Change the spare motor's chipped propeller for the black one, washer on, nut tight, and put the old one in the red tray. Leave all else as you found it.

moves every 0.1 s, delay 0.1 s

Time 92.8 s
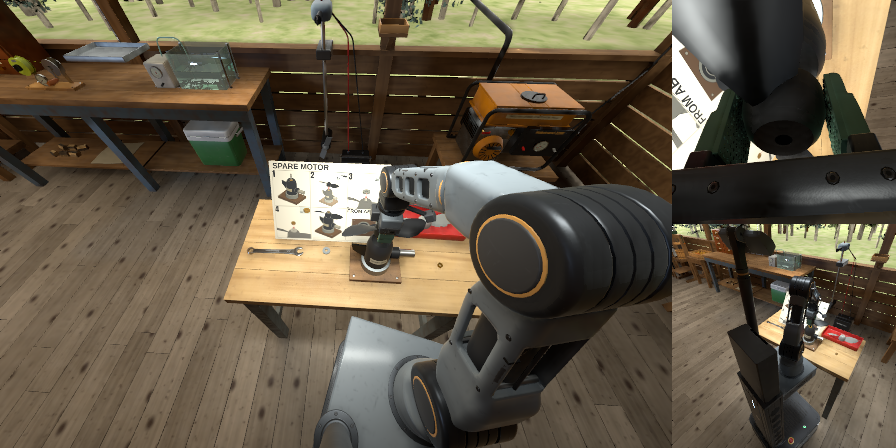C553 R538635344500600500493500400057e546538274 E517553

R500505500
R500507500
R500500500
hold
hold
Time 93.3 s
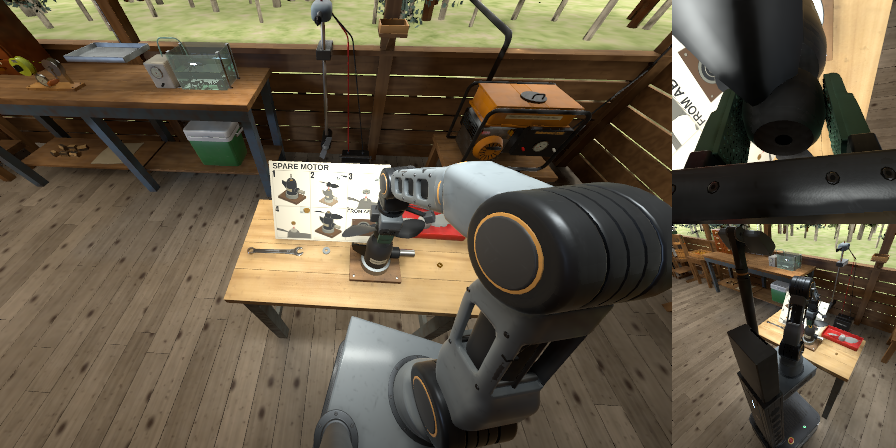C553 R538635344500600500493500400057e546538274 E517553

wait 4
R500502500
R500505500
R500507500
R500509500
R500512500
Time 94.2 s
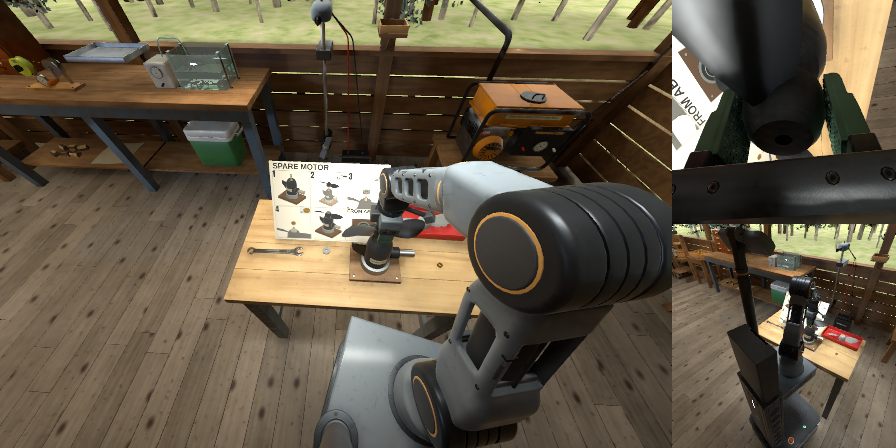C553 R538636344500600500493500400057e546539275 E517553

R500500501
hold
hold
hold
hold
hold
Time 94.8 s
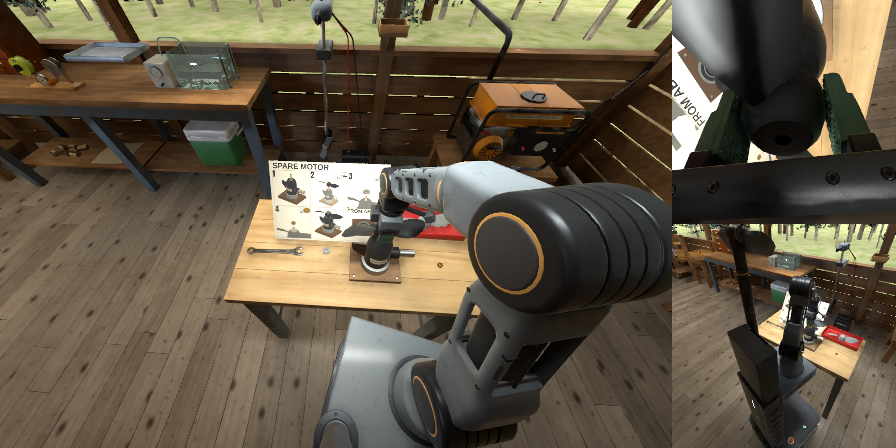C553 R538636344500600500493500400057e546539274 E517553

R500500500
R500501500
R500503499
R500505499
R500507499
R500510499
R500512499
R500500500
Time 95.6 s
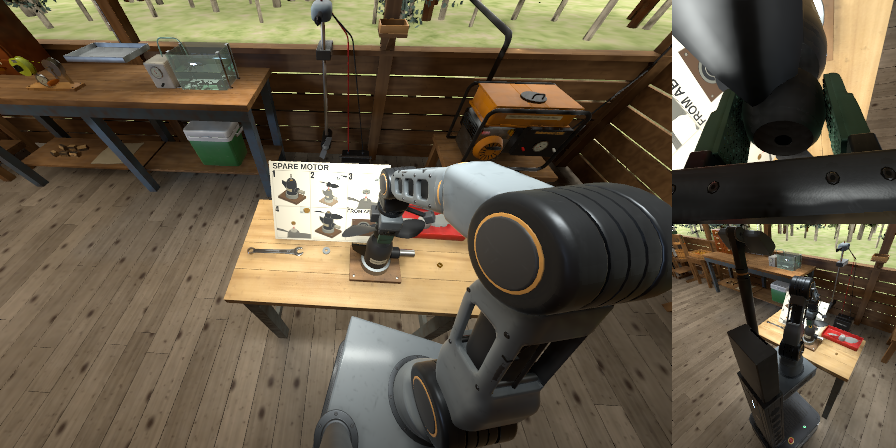C553 R538636344500600501493501400057e546539275 E517553

hold
hold
hold
hold
hold
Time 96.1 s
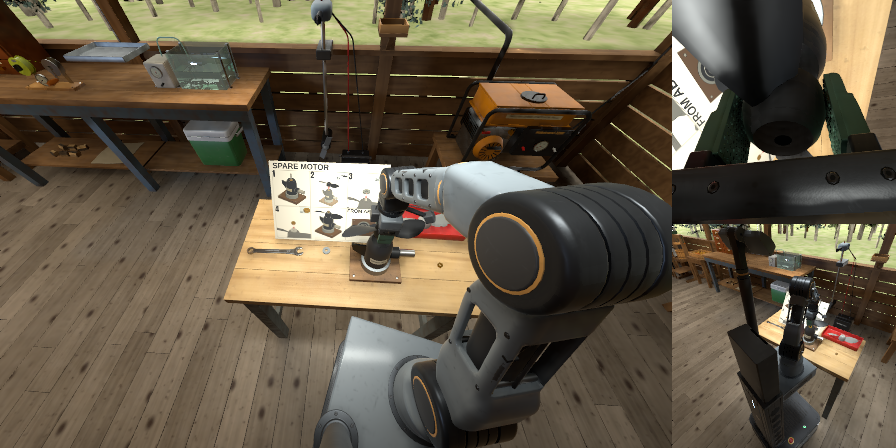C553 R538636344500600500493500400057e546539274 E517553

R500500499
R500501499
R500502499
R500504499
R500505499
R500505499
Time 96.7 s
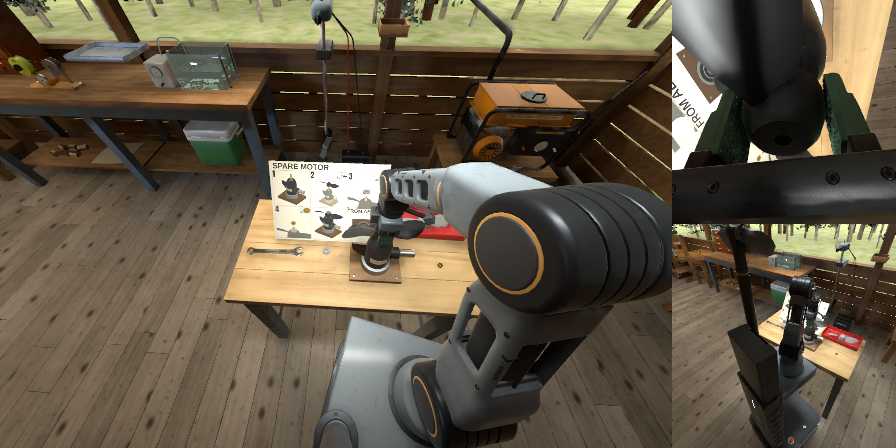C553 R538637344500600500493500400057e546539274 E517553

R500506499
R500508499
R500511499
R500500501500500500500
R500500500499500500500
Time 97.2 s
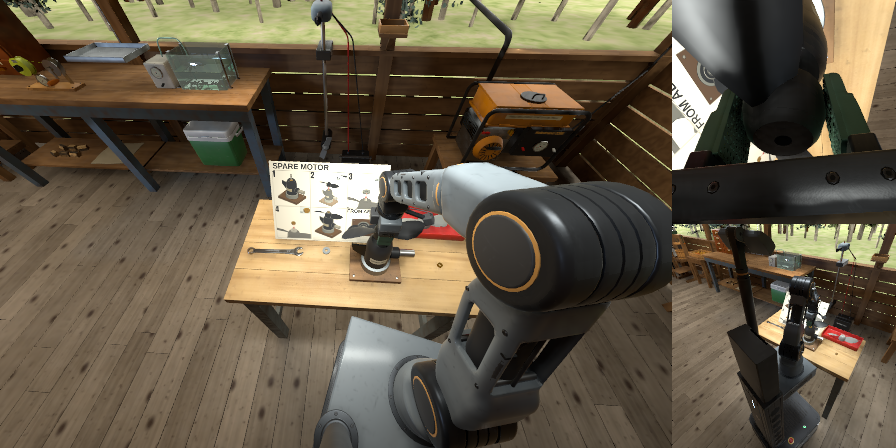C553 R538637344500600501493501400057e546539275 E517553

hold
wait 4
R500501499
R500502499
R500504499
R500506499
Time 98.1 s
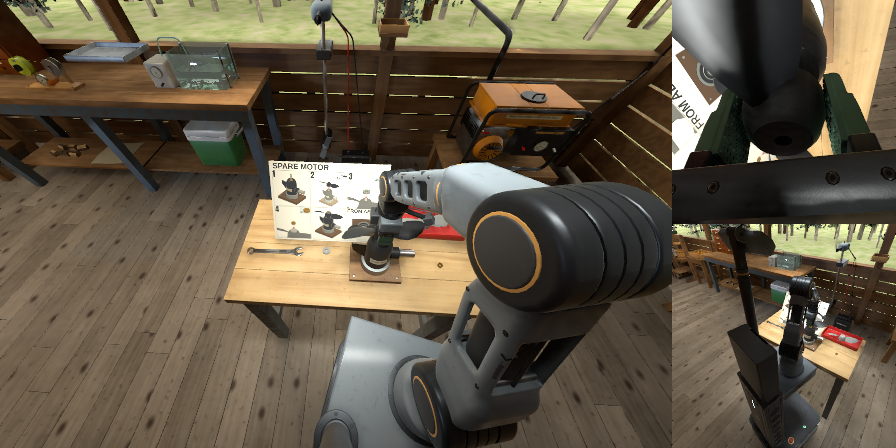C553 R538637344500600501493501400057e546539275 E517553

R500508499
R500511499
R500513499
R500495500
hold
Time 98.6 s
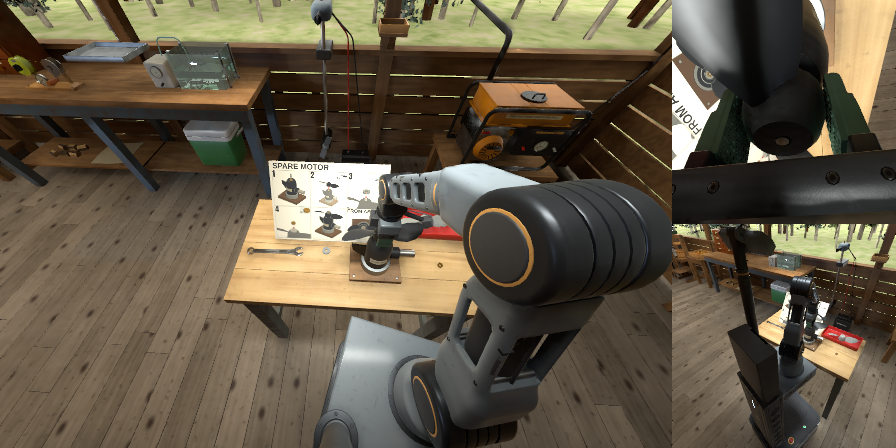C553 R538639343500600500493500400057e546539275 E517553

R500493500
hold
hold
hold
hold
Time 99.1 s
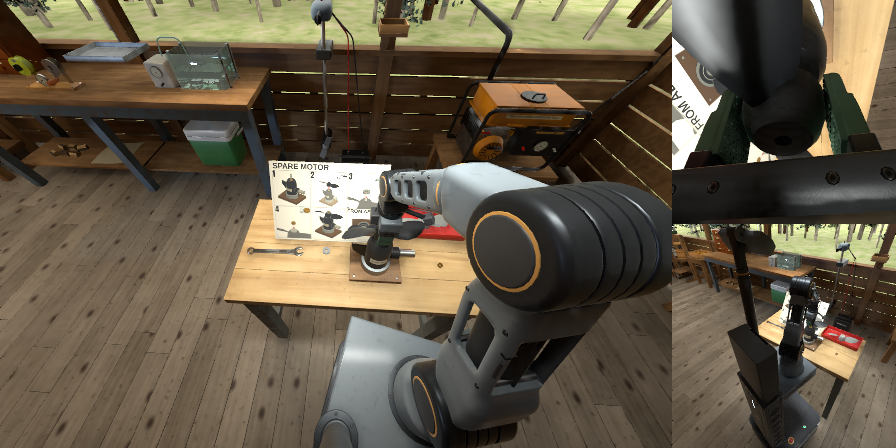C553 R538637344500600500493500400057e546539275 E517553

R500501499
R500503500
R500504500
R500505500
R500505500
R500505500
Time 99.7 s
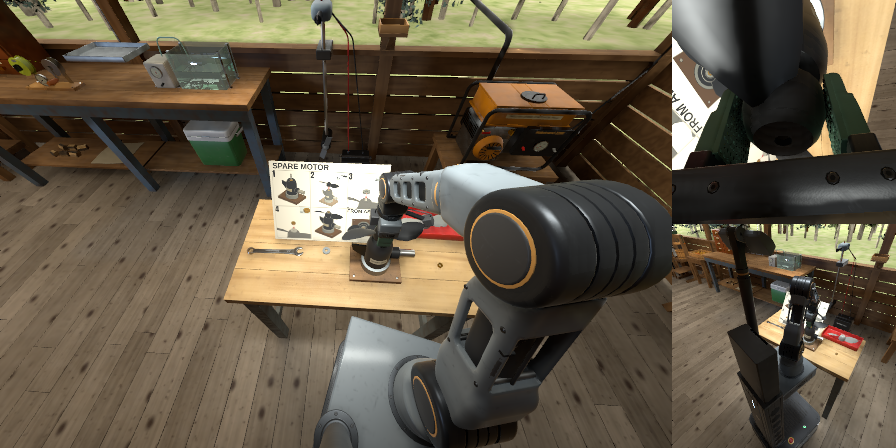C553 R538639344500600500493500400057e546539276 E517553

R500504500
R500504500
R500505500
R500505500
R500505500
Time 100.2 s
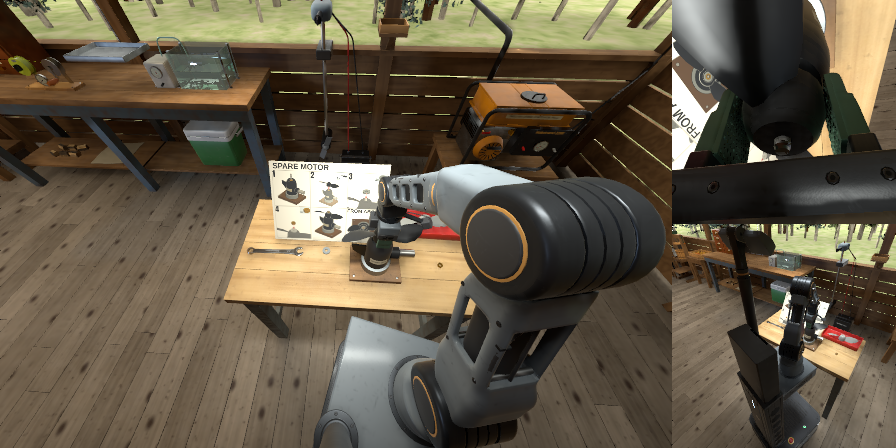C553 R538642344500600500493500400057e546540278 E517553

R500505500
R500505500
R500503500
hold
R500501499
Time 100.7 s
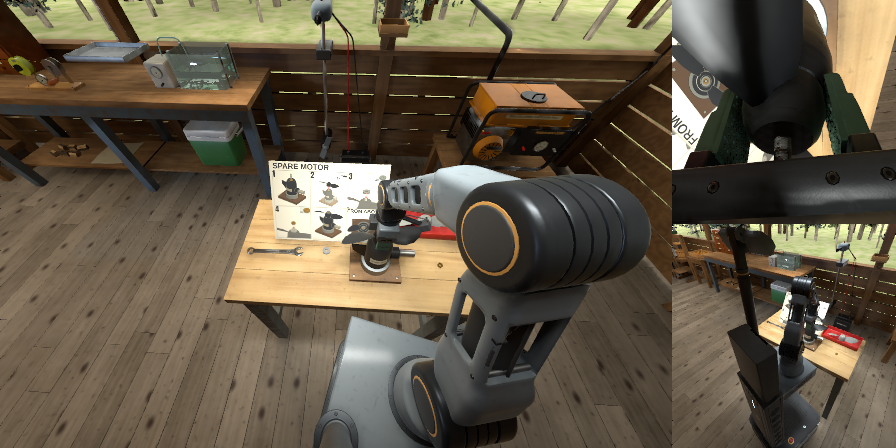C553 R538644344500600500493500400057e546540279 E517553

hold
hold
R500500500
hold
hold
hold
R500500500500500500515
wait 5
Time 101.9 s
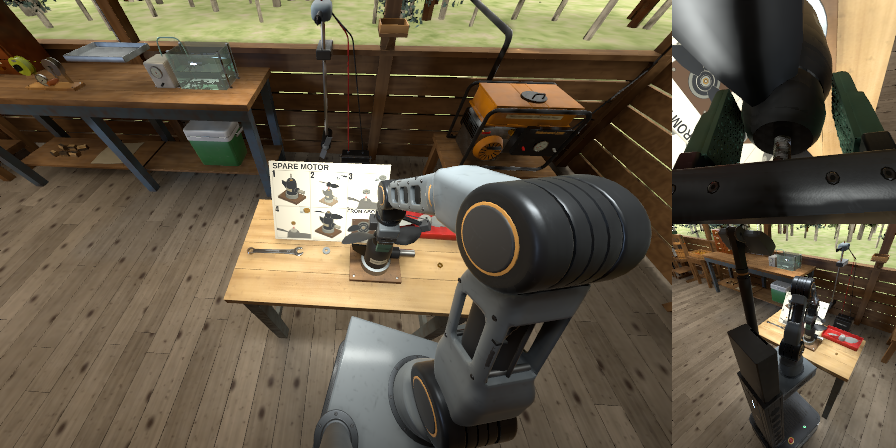C553 R538644344500600500493500400072e546540279 E517553

hold
hold
R500492500
R500483500
R499475500
R496471502
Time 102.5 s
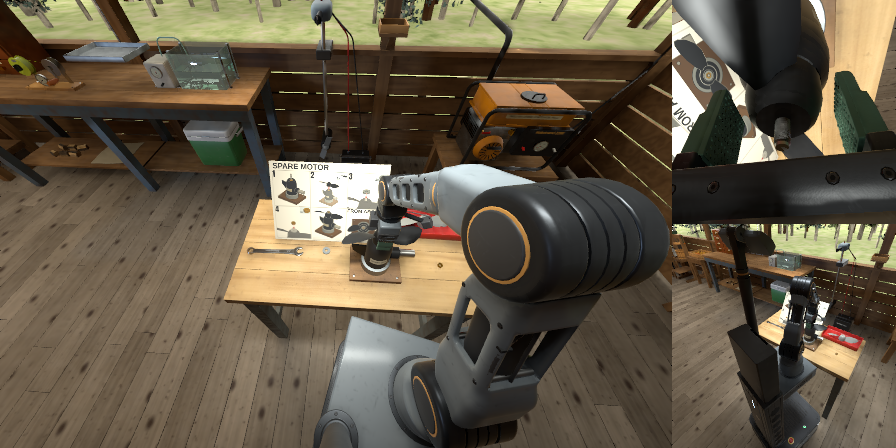C553 R538636344500600501493501400072e546539275 E517553

R488469508
R478470515500498499495
R466476522504494496500
R458484528508488493488
R453493530511483489500
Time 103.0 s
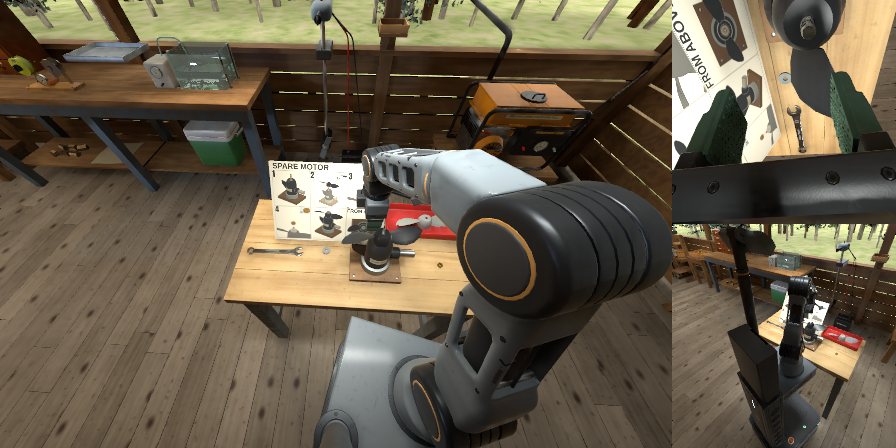C553 R524624353506600506503506400060e542539276 E517553

R453503530513479486494
R454513528514476482500
R456522525514474478493
R461533519514473475500
R468541513513474473500
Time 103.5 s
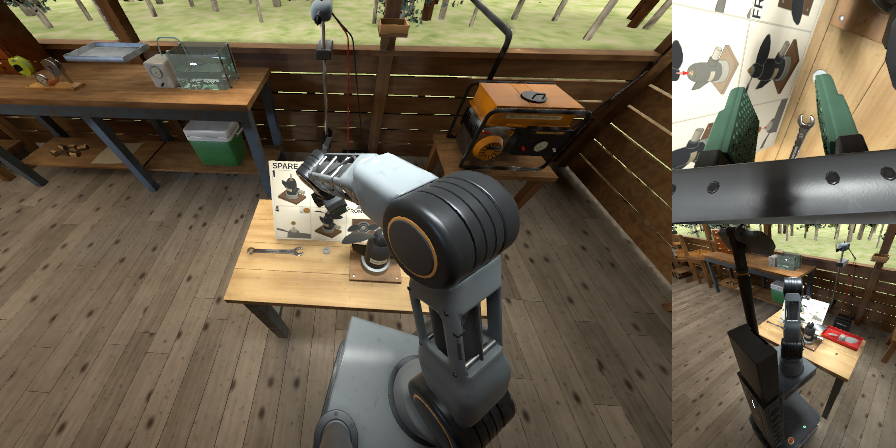C553 R500634368534585540555517418046e525548286 E517553

R478547504510478473500
R486552498508481475500
R494555492506486481500
R500555488504491486500
R505552486
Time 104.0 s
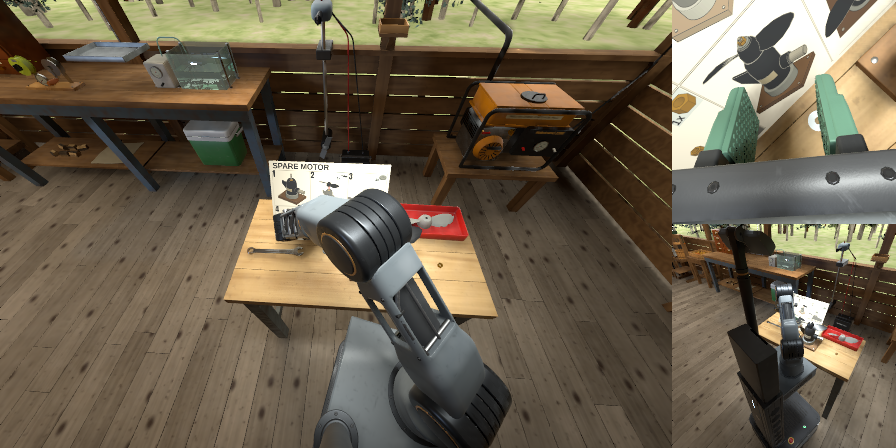C553 R494662366548565559578500437046e508564294 E517553

R507548486500498498500
R506536490
R504524494
R501512497500500500500
hold
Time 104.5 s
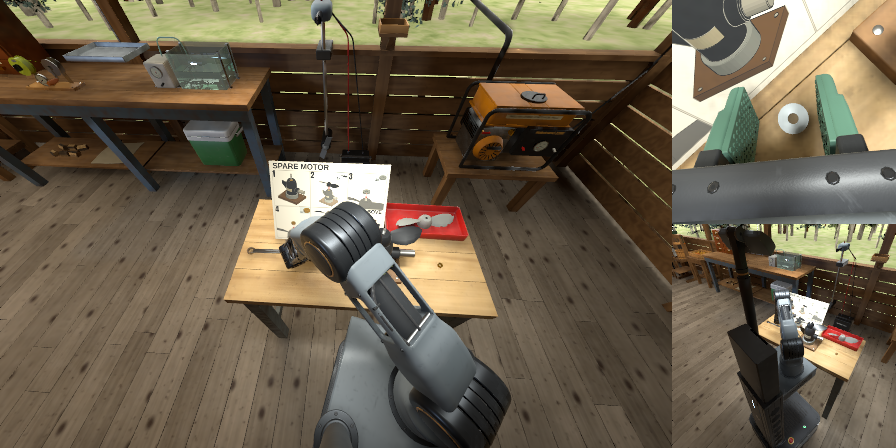C553 R496676362548564560578500438046e503573298 E517553

hold
hold
R501505500500500500496
R502511500
R501514500
R500513500
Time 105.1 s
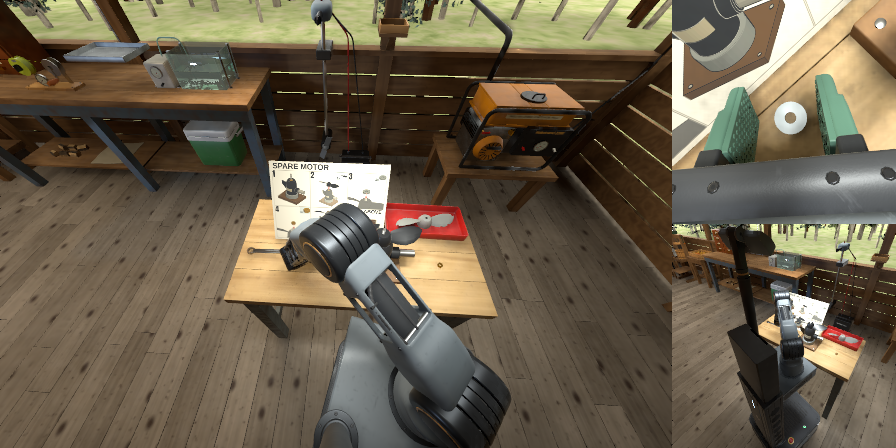C553 R497679362548564560578500438043e502576299 E517553

R500511500
R500508500
hold
R500501500
hold
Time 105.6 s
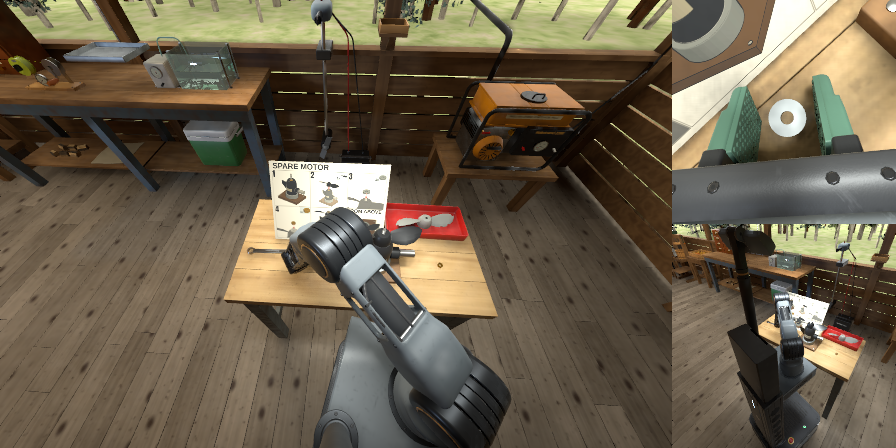C553 R497683362548564560578500438043e501578300 E517553

hold
R500501500500500500477
hold
hold
hold
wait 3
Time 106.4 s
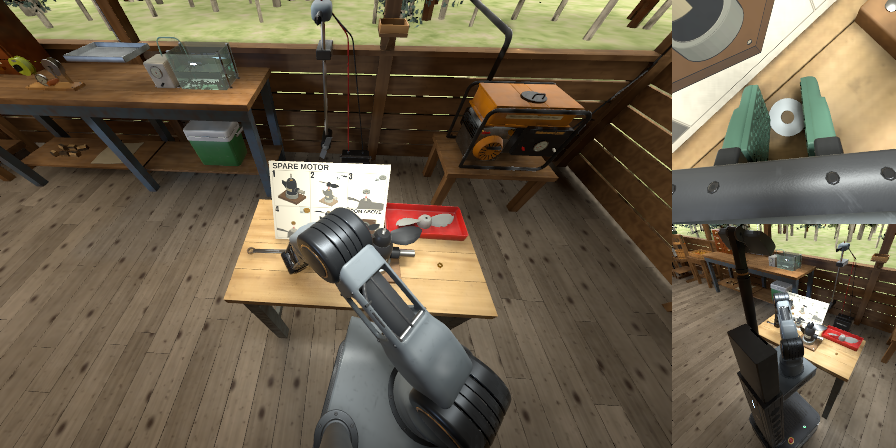C553 R497683362548564560578499438027e501578300 E517553

R501501501500500501491
hold
hold
R500501500
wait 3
R500491500
R500480501
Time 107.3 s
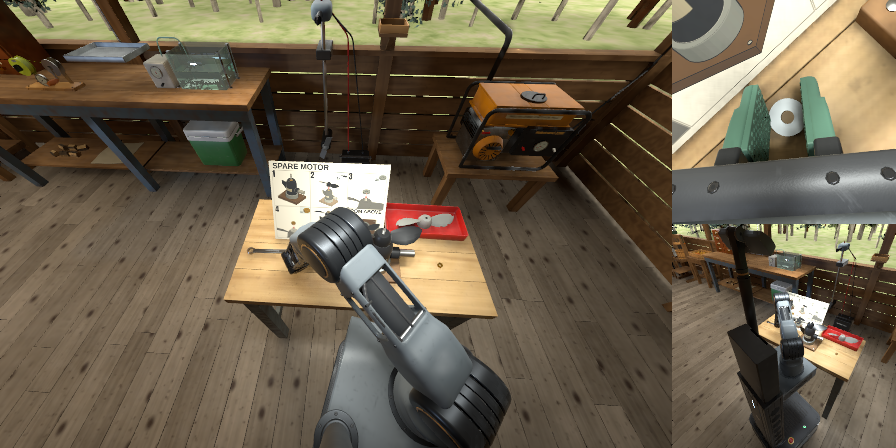C553 R497681362548564560578500438027e502577299 E517553

R501465503
R502454504500501500500
R504446506500503500500
R506444508499504500500
R510444508499506500500
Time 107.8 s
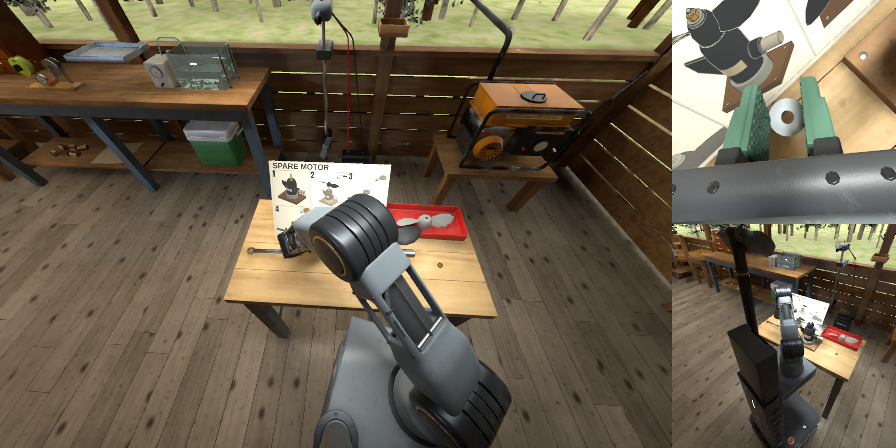C553 R499654365550565557576500434027e510562293 E517553

R515445505499507500500
R523447501500509500500
R530451497500510500500
R537459491500511500500
R543466484500512500500
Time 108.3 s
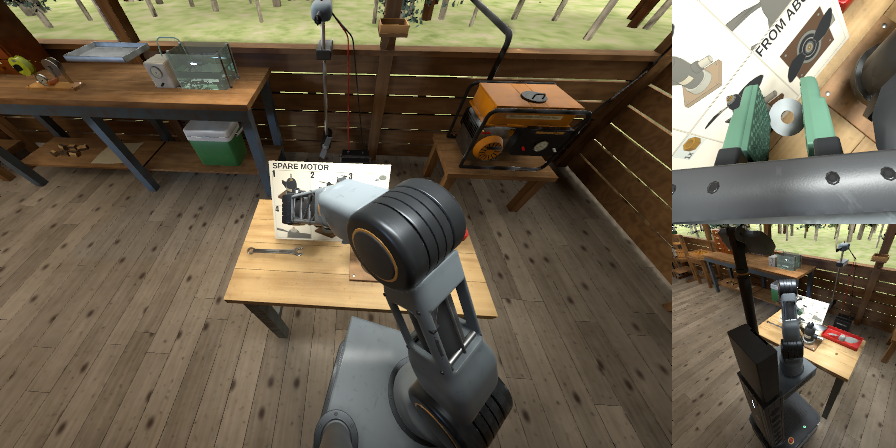C553 R511631363557566549564500424027e523548284 E517553

R548476477500512499500
R549485473500511499500
R548493472500510499500
R543499473500509499500
R531504479500507498500
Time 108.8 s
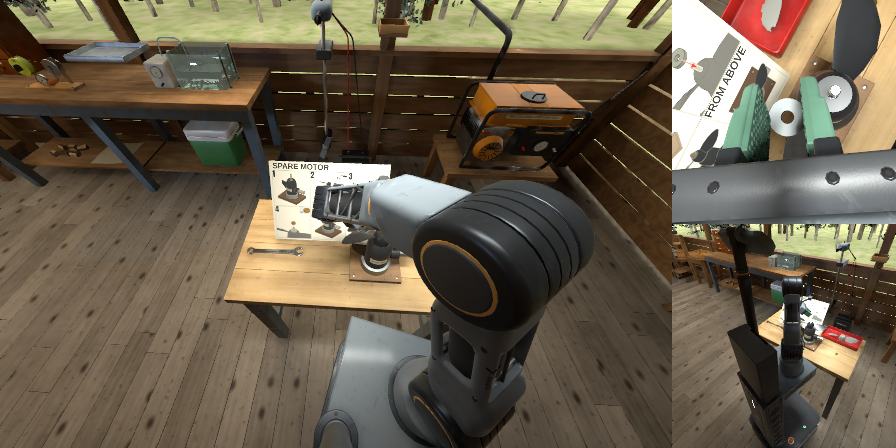C553 R536623349566565537549500413027e536539272 E517553

R519506486500505499500
R509505493
hold
hold
hold
R500501500
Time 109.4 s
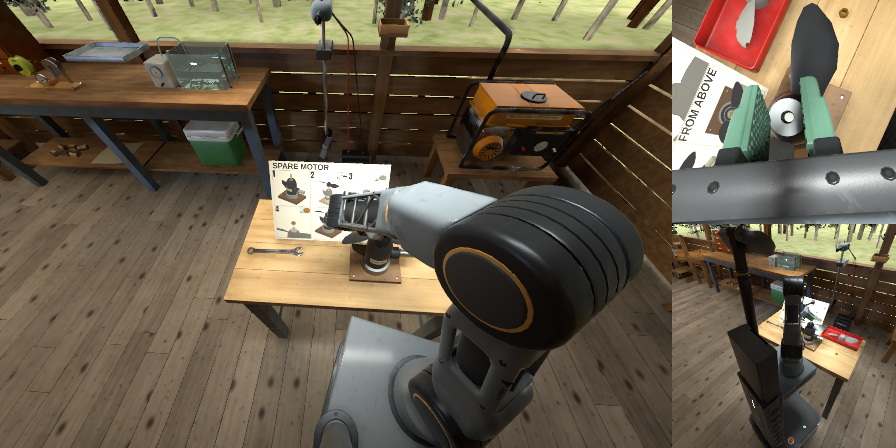C553 R541625345568565534545499411027e537538271 E517553

R501503499
R501505499501500499500
R500506500
R500506500500500500500
R500506500
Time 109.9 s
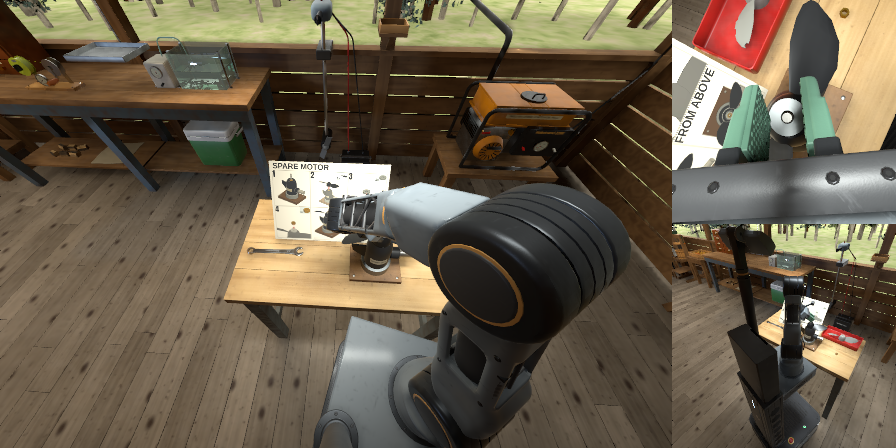C553 R541628345569564535545500411027e537539272 E517553

R500506500
R500506500
R500505500
R500505500
R500506500
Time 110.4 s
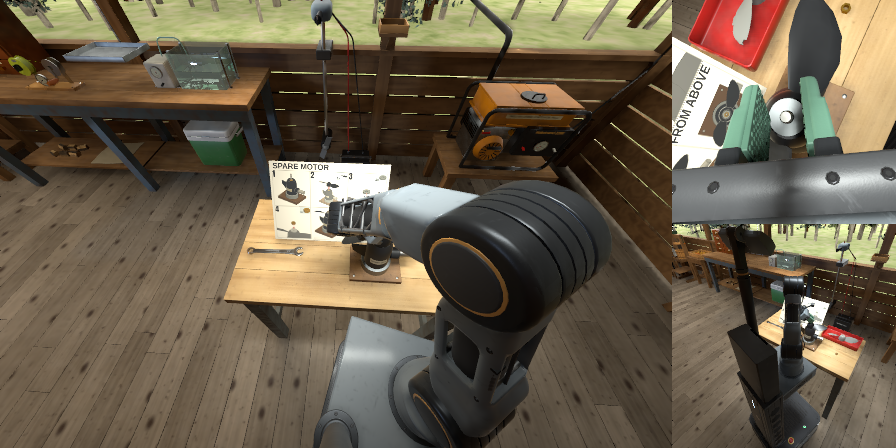C553 R541631345569564535545500411027e536540274 E517553

R500506500
R501504499
R500500500
hold
hold
hold
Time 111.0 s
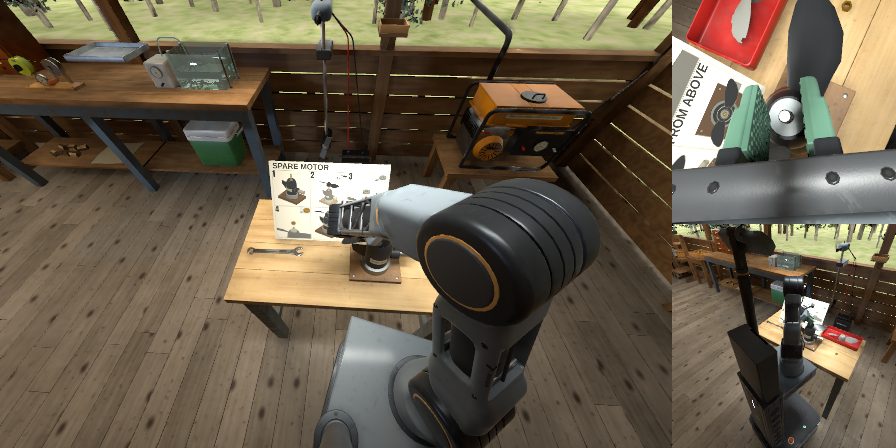C553 R541631345568564535545500411027e535540275 E517553

hold
hold
R501500499500500500517
hold
hold
hold
R500500500
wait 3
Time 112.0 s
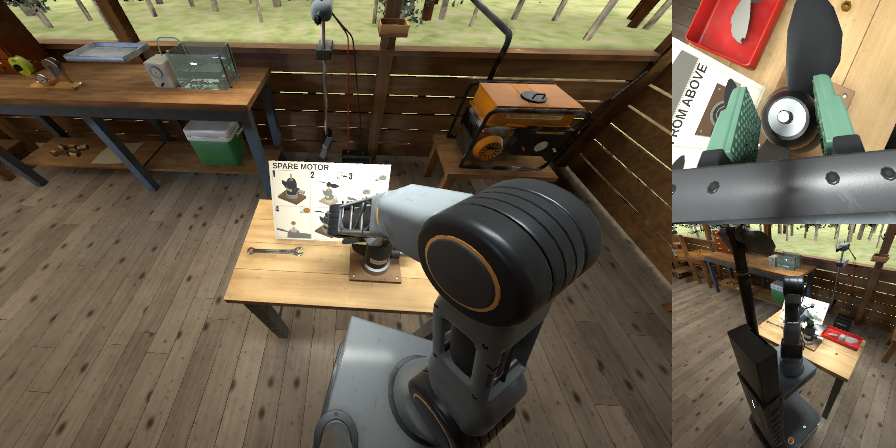C553 R541632345569564534545500411044e535540275 E517553

R500491500
R502481500500501501500
R509478500501503505500
R519480502502506510497
R534487503503509514500
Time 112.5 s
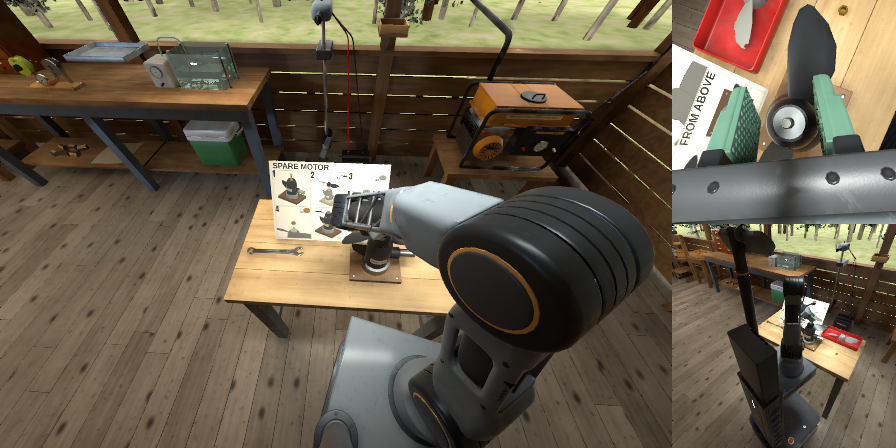C553 R545623345565569532541504409044e540537268 E517553

R547494503503511517500
R554503503502513519500
R555511502502515520497
R553519501501516520500
R551526499500517520500
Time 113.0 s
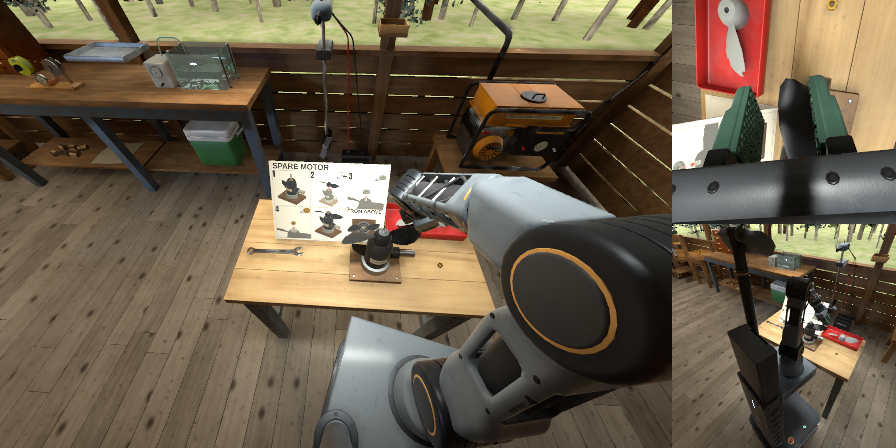C553 R575628346541589520508518402038e550536265 E517553

R547533499499518519500
R542540498499518518500
R536546496497517517500
R529550495496517516500
R522554495496516514500
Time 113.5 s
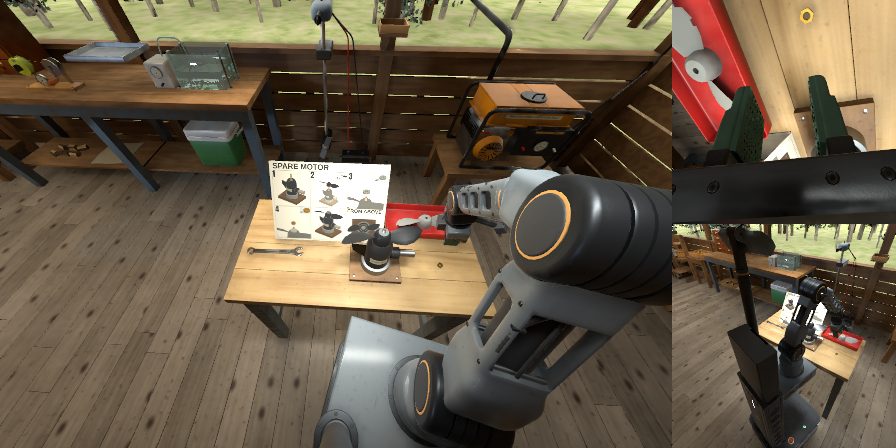C553 R593649344517598508474512404038e562542282 E517553

R516556495496514512500
R510555495496511510500
R505550496497509508500
R502538498498506505500
R500526499499503502500
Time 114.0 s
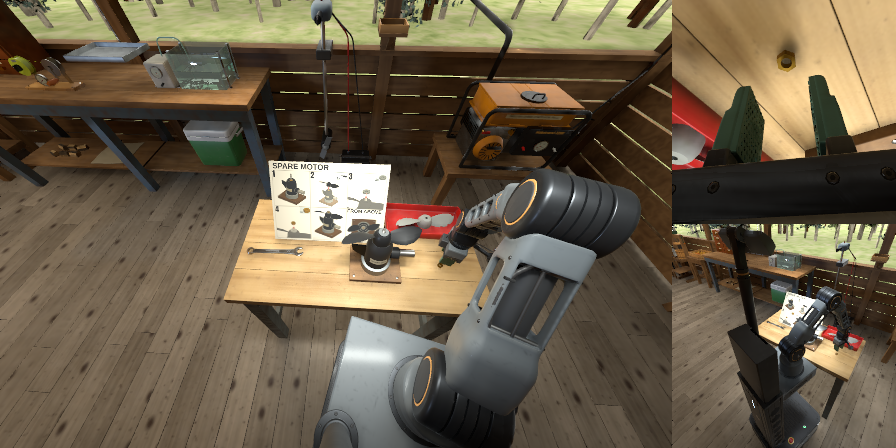C553 R598677341500600500454500411038e575557298 E517553

R499513499
R500503500500501500500
hold
R500500500
R499501500500500500492
